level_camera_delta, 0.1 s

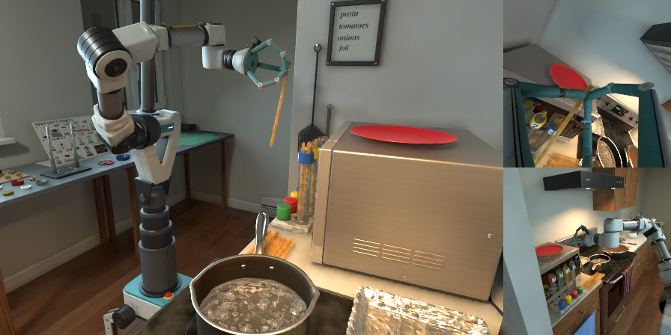R 124 -8 944, 84 12 -53, -51 -13 -85, 3, tips 0 -9 163, 2 5 167, -7 5 167. Base. Camera 1384, 0 29 96, 100 -2 0

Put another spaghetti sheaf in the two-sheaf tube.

R546481502502513482497t500508497i489490490m512492491 B500500500
